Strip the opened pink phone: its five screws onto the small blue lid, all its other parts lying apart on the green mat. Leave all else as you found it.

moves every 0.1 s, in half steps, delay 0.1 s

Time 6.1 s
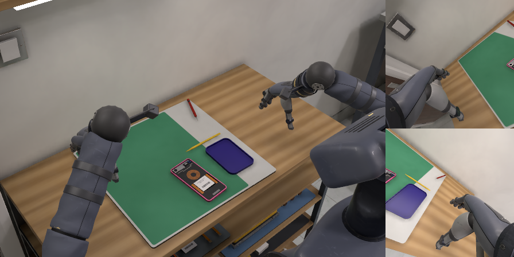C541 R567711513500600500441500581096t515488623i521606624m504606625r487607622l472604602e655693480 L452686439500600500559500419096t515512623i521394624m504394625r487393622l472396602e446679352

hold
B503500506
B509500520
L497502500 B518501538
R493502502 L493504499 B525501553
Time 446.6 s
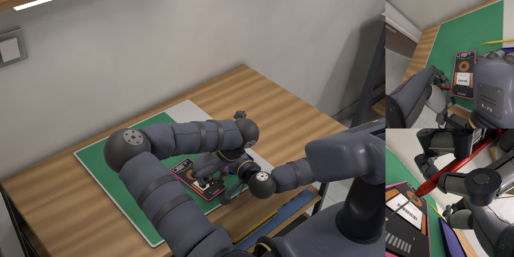C541 R522736500475564573448428545000t535565602i521542564m505540564r490538559l478538555e625713476 L518731463516599495596484477000t518463606i518443608m506455562r490457556l478458551e470657417

L499498502500598500500e453502453
L499500502500598500500
L500500503500598500500e452508448
L502500501500598500500
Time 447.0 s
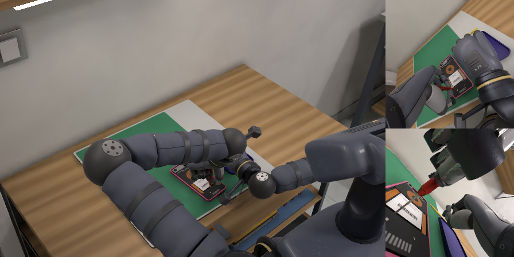C541 R522736500475564573448428545000t535565602i521542564m505540564r490538559l478538555e625713476 L517731463508599486557484419000t518463606i518443608m506455562r490457556l478458551e461658408

L500498503500598500500e461516452
L502500501501598498500
L502500501501596498500e479514469
L502500501500592500500t499493496i501506497
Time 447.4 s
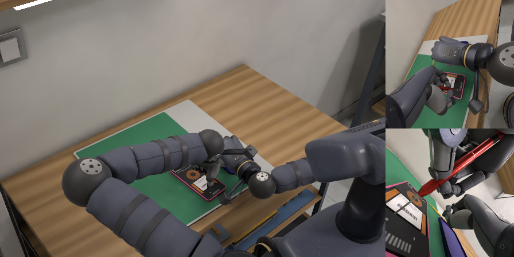C541 R522736500475564573448428545000t535565602i521542564m505540564r490538559l478538555e625713476 L517731463497599484487484402000t518463606i518443608m506455562r490457556l478458551e453661398

L500498503500590500500
L502500501500590500500
L502502501500592500500e499552514
L503500500500596500500
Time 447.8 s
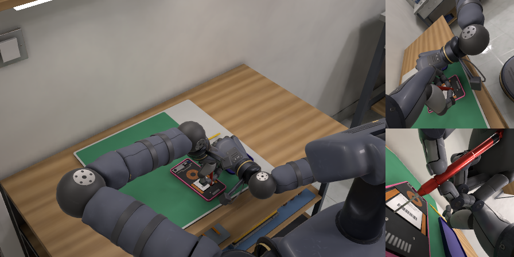C541 R522736500475564573448428545000t535565602i521542564m505540564r490538559l478538555e625713476 L517731464487599490428484432000t517463606i518443608m506455562r490457556l478458551e451666397

L503500500500592500500
L503500500500580500500
L501502498500562500500
L501502498500544500500t500495497i501504498
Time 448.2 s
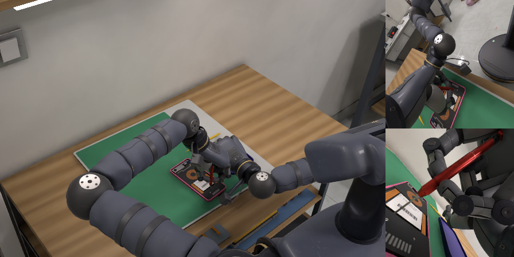C541 R522736500475564573448428545000t535565602i521542564m505540564r490538559l478538555e625714476 L518731464484599499402484491000t517463606i518443608m506455562r490457556l478458551e453675403

L500502500500526500500
L500504500m500500501
hold
L500502500500498500500
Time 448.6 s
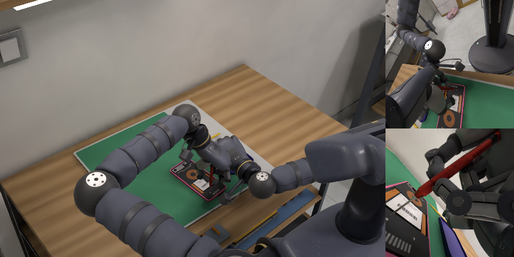C541 R522736500475564573448428545000t535565602i521542564m505540564r490538559l478538555e625714476 L518731464485599503402484513000t517464606i519443608m506455563r490457556l478458551e455677406

L500502500500496500500
L500502500500492500500
L500500500500492500500e497490495
L500500500500494500500
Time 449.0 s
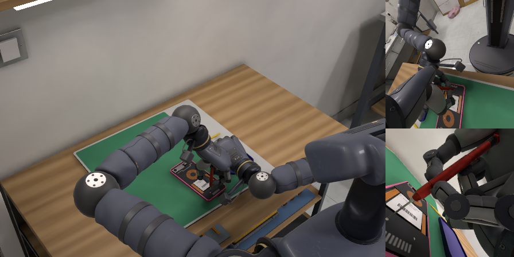C541 R522736500475564573448428545000t535565602i521542564m505540564r490538559l478538555e625714476 L518732464485599502402484510000t517464606i519443608m506455563r490457556l478458551e455677406

L500500500500494500500
hold
hold
hold
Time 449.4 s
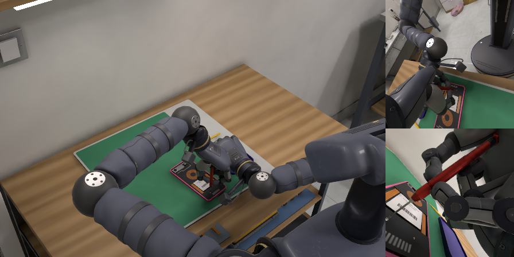C541 R522736500475564573448428545000t535565602i521542564m505540564r490538559l478538555e625714476 L518732464484599502401484506000t517464606i519443608m506455563r490457556l478458551e455676405

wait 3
L500500500500498500500
L500500500500496500500
L500500500500494500500
L500500500500494500500
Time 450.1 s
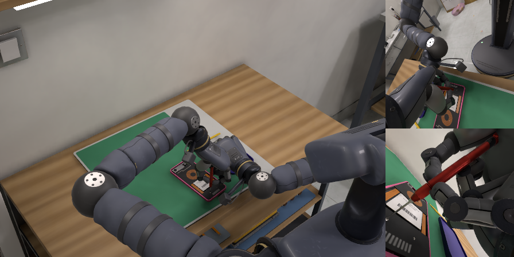C541 R522736500475564573448428545000t535565602i521542564m505540564r490538559l478538555e625714476 L518732464484599501401484504000t517464606i519443608m506455563r490457556l478458551e455676405

L500500500500494500500
L501502498500492500500
L500502500500490500500
L500502500500488500500t501495497
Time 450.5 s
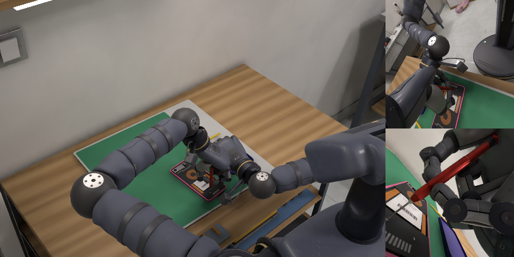C541 R522736500475564573448428545000t535565602i521542564m505540564r490538559l478538555e625714476 L518732464484599500401484498000t517464606i519443608m506455563r490457556l478458551e454676404

L500504500500488500500
L500504500500486500500
L498504499500484500500t501494497
L497504500500484500500t501493497i500505498
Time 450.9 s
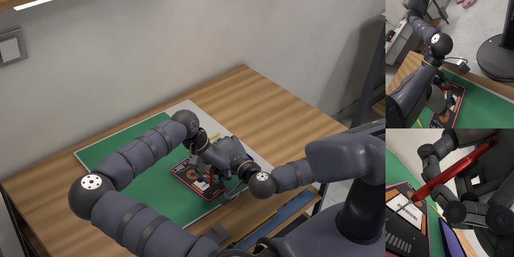C541 R522736500475564573448428545000t535565602i521542564m505540564r490538559l478538555e625714476 L518732464484599499402484488000t517464606i519443608m506455563r490457556l478458551e453675403

L497504500500480500500i501505497
L499504502500476500500t501492496m500500499
L497504500500476500500
L498504499500476500500
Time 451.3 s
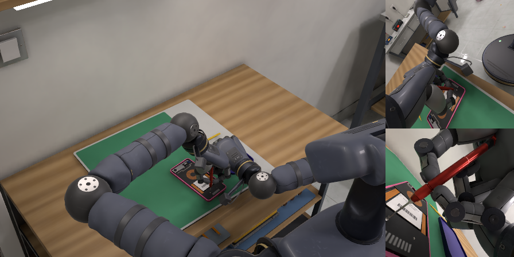C541 R522736500475564573448428545000t535565602i521542564m505540564r490538559l478538555e625714476 L518732464485599497405485473000t517464606i519443607m506455563r490457556l478458551e452675401

L498502499499476502500e495486491
L500502500499476502500
L500504500500482500500
L498502499500488500500
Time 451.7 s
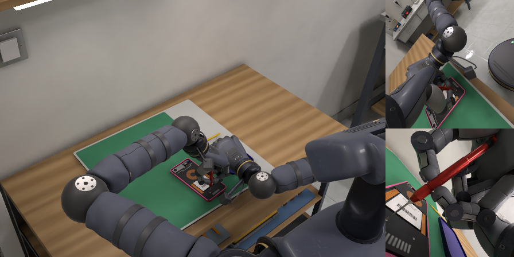C541 R522736500475564573448428545000t535565602i521542564m505540564r490538559l478538555e625713476 L517732464485599494411484457000t517463606i519443607m506455562r490457556l478458551e451672399

L500502500500494500500
hold
hold
hold
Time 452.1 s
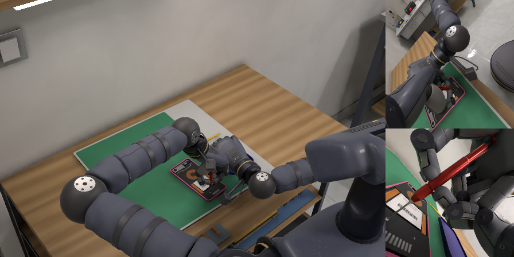C541 R522736500475564573448428545000t535565602i521542564m505540564r490538559l478538555e625713476 L517732464486599493413484453000t517463606i519443607m506455562r490457556l478458551e451672399

hold
L500502500500494500500
L498502499500488500500
L498502499500480500500
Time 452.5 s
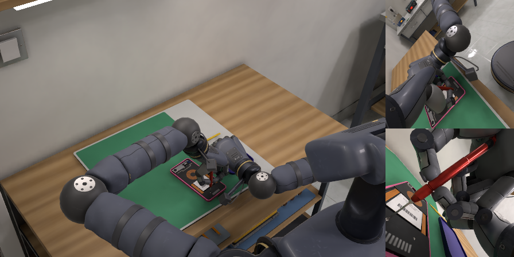C541 R522736500475564573448428545000t535565602i521542564m505540564r490538559l478538555e625713476 L517732464486599493415484450000t517463606i519443607m506455562r490457556l478458551e451672399

L500504500500474500500
L500504500500472500500
L498502499500472500500e499486494
L498502499500472500500
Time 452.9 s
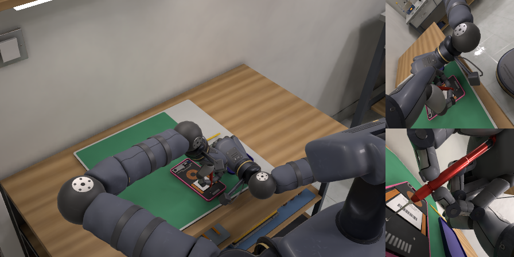C541 R522736500475564573448428545000t535565602i521542564m505540564r490538559l478538555e625713476 L517733464488599490426484435000t517463606i519443607m506455562r490457556l478458551e450671397

L500504500500472500500
L500504500500472500500
L498502499500472500500
L498502499499472502500
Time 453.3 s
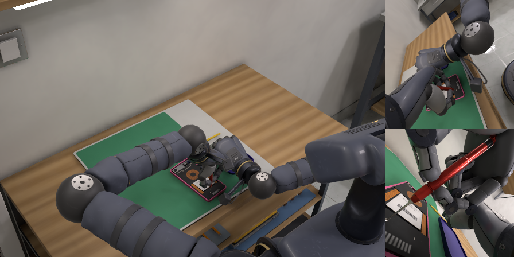C541 R522736500475564573448428545000t535565602i521542564m505540564r490538559l478538555e625714476 L517732464490599488441485421000t517463606i519443607m506455562r490457556l478458551e450668396

L500504500499472502500
L500504500500472500500
L498502499500472500500e503490503
L498502499500472500500
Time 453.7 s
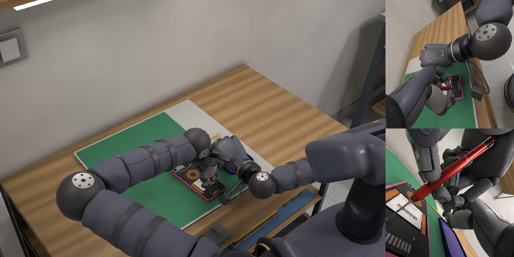C541 R522736500475564573448428545000t535565602i521542564m505540564r490538559l478538555e625714476 L517733464493599486459484410000t517463606i519443607m506455562r490457556l478458551e450667396

L500504500500472500500
L500502500500472500500t502493497i500505499
L498502499499472502500i500505498
L498504499499472502500
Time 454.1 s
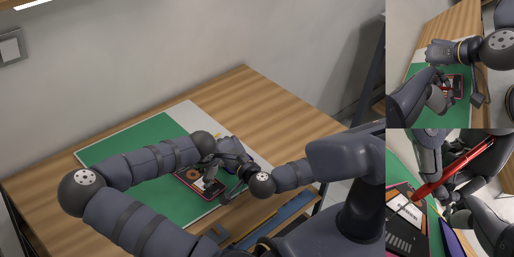C541 R522736500475564573448428545000t535565602i521542564m505540564r490538559l478538555e625713476 L517732463496599485478484404000t518463606i519443607m506455562r490457556l478458551e451666397

L500504500500472500500
L501502498500478500500
L500502500499486502500
L500504500
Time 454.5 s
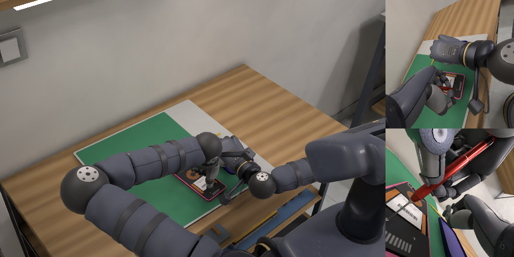C541 R522736500475564573448428545000t535565602i521542564m505540564r490538559l478538555e625713476 L517732463499599484496484401000t518463606i518443608m506455562r490457556l478458551e452665399

L500504500500498500500
hold
hold
hold
